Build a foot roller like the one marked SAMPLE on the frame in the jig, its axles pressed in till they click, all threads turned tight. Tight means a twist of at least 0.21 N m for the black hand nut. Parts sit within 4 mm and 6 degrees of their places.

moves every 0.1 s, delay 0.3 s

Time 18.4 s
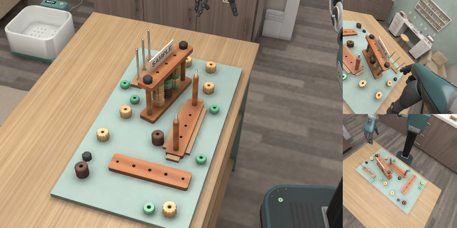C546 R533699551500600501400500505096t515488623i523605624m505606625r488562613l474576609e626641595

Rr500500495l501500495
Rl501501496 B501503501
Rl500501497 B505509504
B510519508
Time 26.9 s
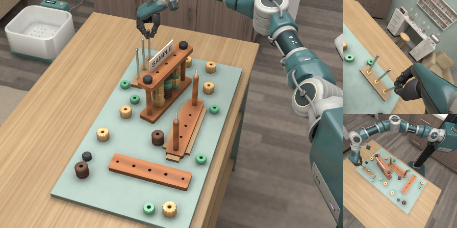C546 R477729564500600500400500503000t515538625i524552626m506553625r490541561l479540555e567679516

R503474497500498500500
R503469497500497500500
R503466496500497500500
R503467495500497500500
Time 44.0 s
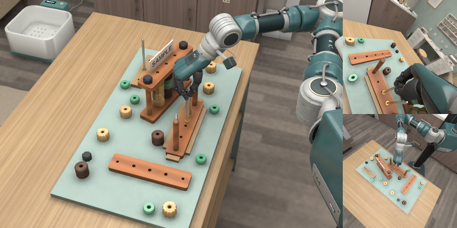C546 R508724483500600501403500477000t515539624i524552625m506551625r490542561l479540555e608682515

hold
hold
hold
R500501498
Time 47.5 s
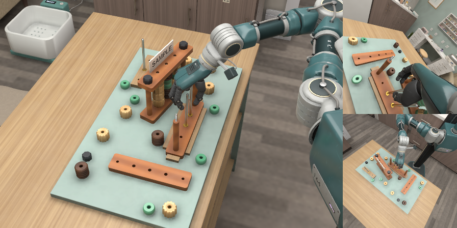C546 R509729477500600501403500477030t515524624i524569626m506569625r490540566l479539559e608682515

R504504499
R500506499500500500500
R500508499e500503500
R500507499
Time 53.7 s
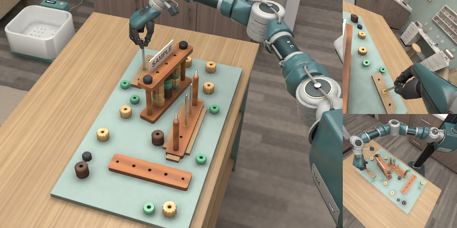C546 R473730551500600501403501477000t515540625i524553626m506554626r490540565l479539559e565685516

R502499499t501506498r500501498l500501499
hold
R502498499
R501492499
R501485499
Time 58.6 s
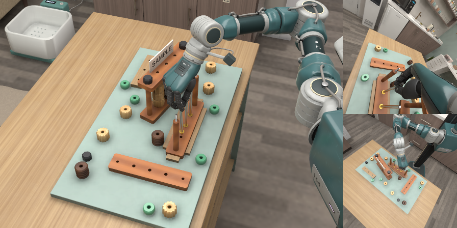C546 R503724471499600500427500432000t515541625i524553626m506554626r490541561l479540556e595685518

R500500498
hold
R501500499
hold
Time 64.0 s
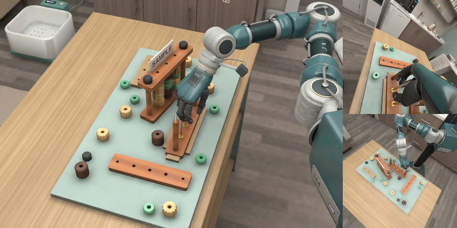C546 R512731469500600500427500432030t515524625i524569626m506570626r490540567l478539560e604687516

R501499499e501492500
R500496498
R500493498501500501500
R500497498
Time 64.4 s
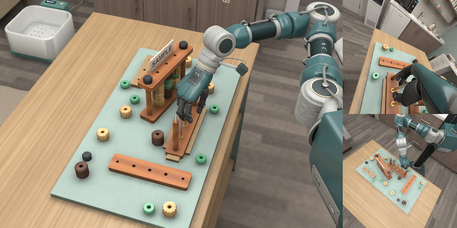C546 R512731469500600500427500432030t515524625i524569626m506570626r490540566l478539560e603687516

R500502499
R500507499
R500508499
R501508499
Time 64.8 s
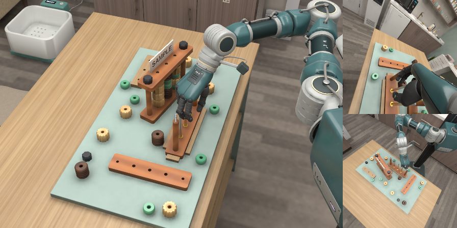C546 R512729469500600501427500432030t515524625i524569626m506570626r490540566l478539560e604685516

R501510499
R501513499r501500501
R502514499
Rr500500502
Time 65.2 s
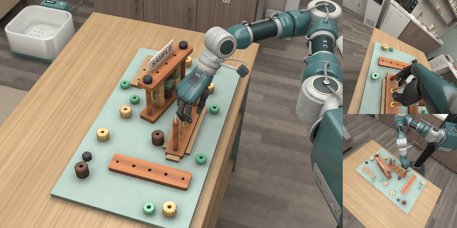C546 R512731468498600501427499432030t515524625i524569626m506570626r490540565l478539559e604684516

R503512499
R503505499
R503498499r500499502
R502497498
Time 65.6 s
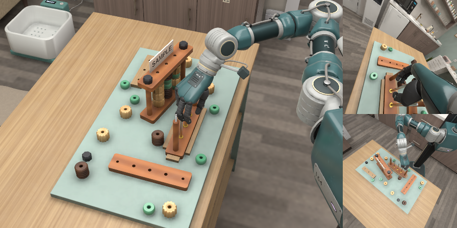C546 R511732469495600501427498432030t515524625i524569626m506570626r491541565l478539559e604684516

Rr500499501
Rr500500499
hold
R500498499t500498500i500502500m500502500
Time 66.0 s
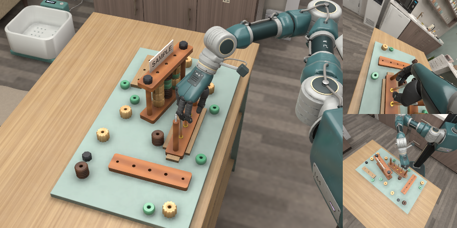C546 R512731469499600501427500432030t515524625i524569626m506570626r490540567l478539559e604684516

R501487500t500492500i500508500m500507500
R503475503t500487500i500513500m500512500
R510469514500501500500t500488500i500512500m500512500e513506497
R519472526500503500500e526508493
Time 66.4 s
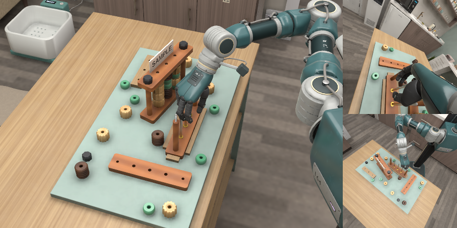C546 R512730469500600501427500432032t515523625i524570626m507571626r490540566l478539559e604684516

R527486536500506500500e537507487
R531500542500508500500e543508483
R531511544500509500500
R529517545500510500500
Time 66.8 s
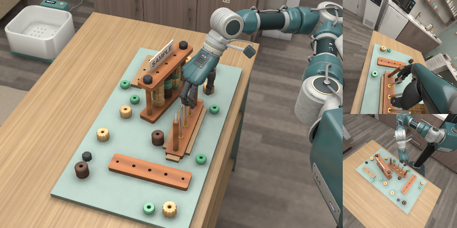C546 R517719476499600501425500434058t515511625i524583626m507584626r490540566l478539559e609686515

R525519546500510499500
R521520548501509499500
R515520550501509499500
R510520551501509500500
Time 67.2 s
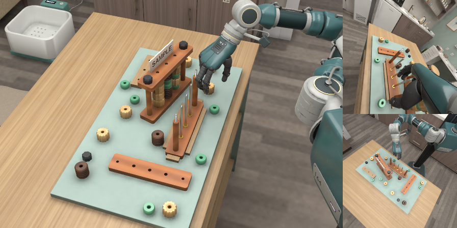C546 R530724495499600500417499445058t515510625i524584626m507584626r490540566l478539559e627689507

R505520552501510500500e495510502
R500519552501510500500e490508506
R495519552501509500500e482506511
R492518551501509500500
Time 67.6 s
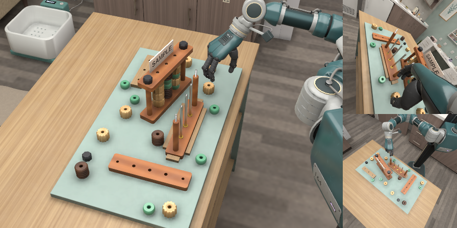C546 R536733516499600500410500456058t515510625i524584626m507584626r490540566l478539559e633691503

R491517548501509500500
R492515543501508500500
R493512535501506500500
R494508526501505500500
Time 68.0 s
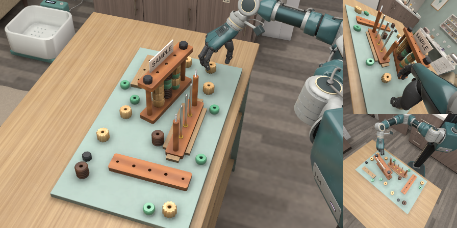C546 R534741538500600500405500468058t515510625i524584626m507584626r490540566l478539559e627694506

R496504514
hold
hold
hold
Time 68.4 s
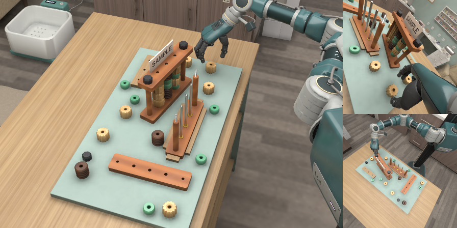C546 R532746552500600500403500477058t515510625i524584626m507584626r490540566l478539559e619695510

hold
hold
hold
R499500499
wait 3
R499509498t500505500i500497500m500497500
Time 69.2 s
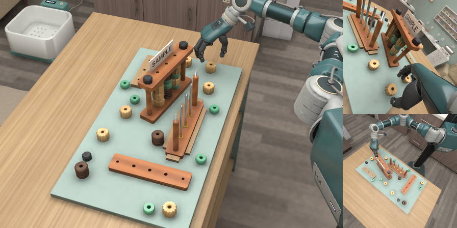C546 R532746553500600501403500477058t515510625i524584626m507584626r490540566l478539559e619695510

R498519498499501500500t500507500i500495500m500495500
R499522499m500495500
R499519499t500505500i500495500m500494500
R500515498t500504500i500495500m500494500
R500512499t500504500i500494500m500494500
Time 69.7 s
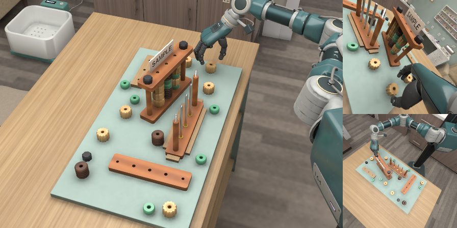C546 R531750552500600500403500477052t515514625i524581626m507582626r490540566l478539559e618696510

R500506499t500504500i500494500m500494500
R499502499t500504500i500494500m500494500
Rt500505500i500494500m500494500
Rt500500499i500494500m500499500
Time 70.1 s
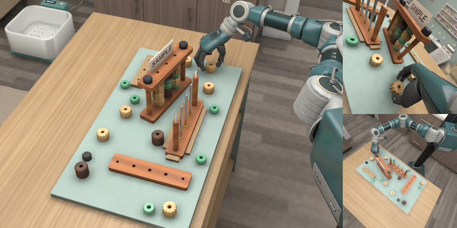C546 R531757552500600500403500477040t515519625i524575626m506574626r490540566l478539559e617699510

Rt500504499i499498499m500498499
R500498499t501509498i499497499m500496498r500501498l501500499
R500490498t501515498i499496499m500494498r500500497l501500497
R500481498i499495499
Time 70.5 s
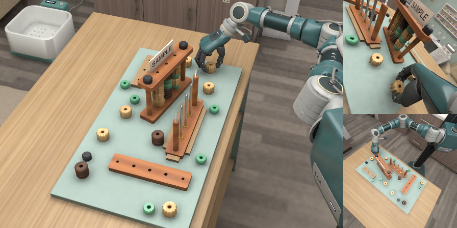C546 R531757552500600500403500477034t515520625i524569626m507570626r490540566l478539559e617699510

R500471497500499500500i499494499r500500497l501500497
R499464496m499493498r500500497l501500497
R497457492500498499500
R495452488500498499500r500500497l500500498
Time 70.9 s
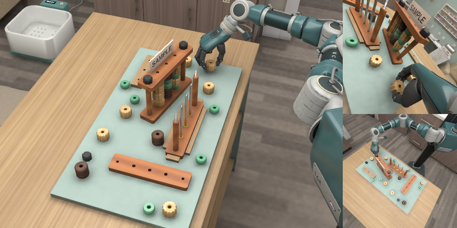C546 R531754552500600500403500477032t515522625i524569626m507570626r490540564l479539557e618698510

R493450480500498500500
R491452473500498500500m500494498r499500497l500501498
R489457466500498500500
R485463460500498500500e498494501
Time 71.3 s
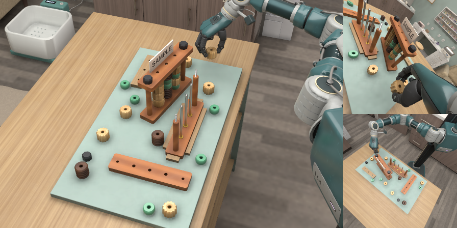C546 R530737550500600500403500475032t515522625i524569626m506570626r491540560l479539554e618692511

R484471455500498500500r500501499l500501499
R482478451499498500500
R482486448499498500500
R481490447500498500500t500512497r500501499l500501499
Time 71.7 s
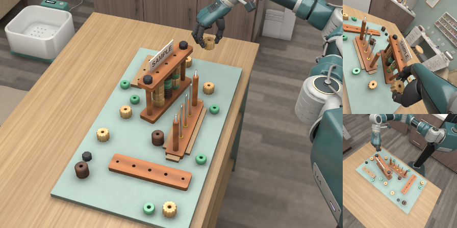C546 R526718537500600501404500473032t515522625i524569626m506570626r490540558l479540552e619687511

R482494447500498500500
R481496446499498500500
R481497446499498500500r500502499e482498507
R481497446500498500500
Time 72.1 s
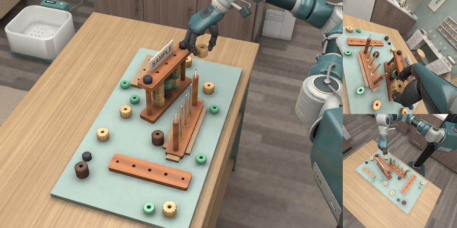C546 R519711517500600501405500470032t515522625i524569626m506570626r490541557l478541551e618684511

R482497446500498500500
R482498447500498500500
R484503451499498501500
R486508457
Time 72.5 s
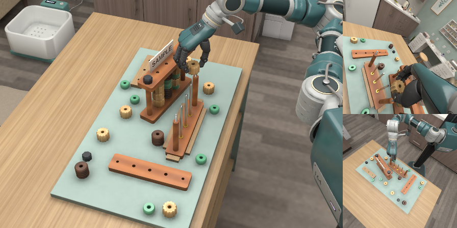C546 R511710495500600501405500468032t515522624i524569626m506570626r490543556l478542551e611682514

R491515470500498500500
R495519483e491502502
R498513493
R500504497
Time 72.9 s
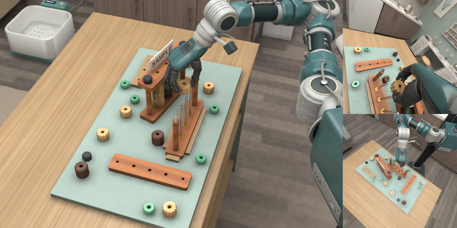C546 R504711475500600500406500465032t515522624i524569626m506570626r490543556l478542551e599680517

hold
hold
hold
hold
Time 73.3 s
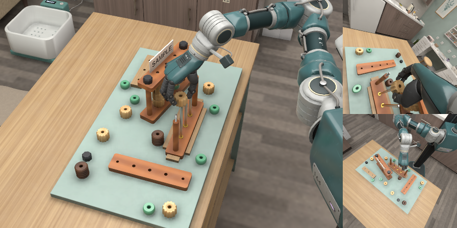C546 R503716471500600501407500464032t515522624i524569626m506570626r490543556l478542551e596680517

hold
R501500499
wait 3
R501501499
R502503499
R502504499500500501500
R502505499
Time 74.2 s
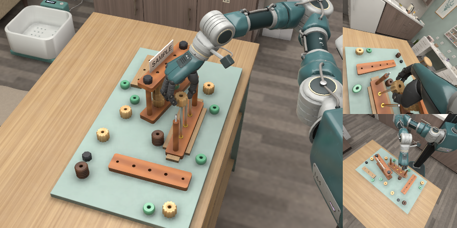C546 R503716471500600501407500464032t515522624i524569626m506570626r490543556l478542551e596680517

R501505499
R501505499
R501505499
R501505499
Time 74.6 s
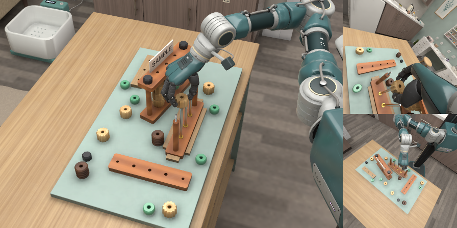C546 R503718471499600500407499464032t515522624i524569626m506570626r490543556l478542551e598680517

R500505499
hold
hold
hold
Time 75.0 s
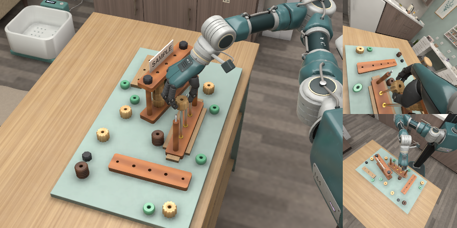C546 R503720471499600500407499464032t515522624i524569626m506570626r490543556l478542551e598680517

R501512499
R501525499
R501532499
R500531499t499512498i500493498
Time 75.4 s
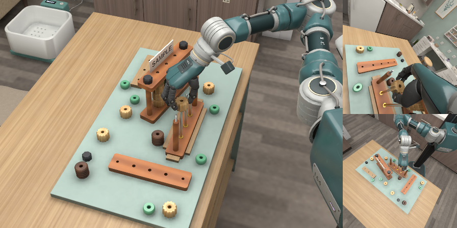C546 R503721471499600500407499464032t515522624i524569626m506570626r490543556l478542551e598680517

R500528499
R501525499e497502500
R501520499
R501515499
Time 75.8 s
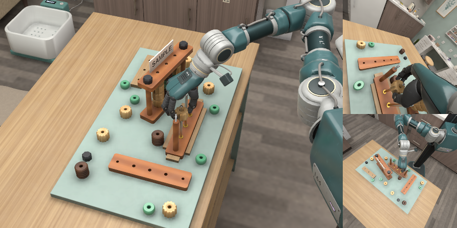C546 R503732471499600500407500464032t515522624i524569626m506570626r490543556l478542551e599679517

R501509499
R500503499500500500500t502512498i499495499
hold
hold
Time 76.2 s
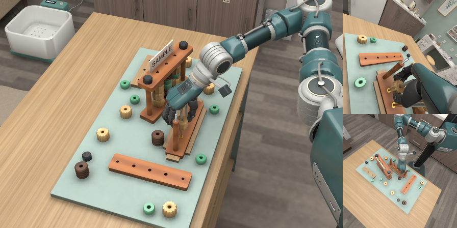C546 R503741471499600500407499464032t513522624i525568625m506570626r490543556l478542551e598679517

Rt501509499i499496499m500496499
Rt500503500i500498500m500498500
Rt500499500i500501500m500501500
Rt500499500i500501500m500501500
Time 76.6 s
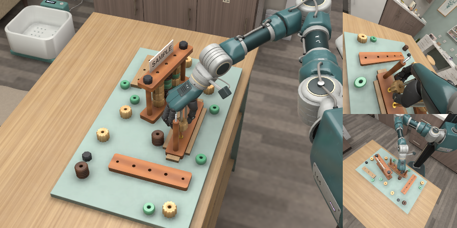C546 R503742471499600500407499464032t514522624i525568625m506570626r490543556l478542551e597679517

Rt500498500i500502500m500502500
Rt500498500i500503500m500503500
Rt500495500i500507500m500506500r500499501l500499501
Rt501491500i500511500m500510500r500499502
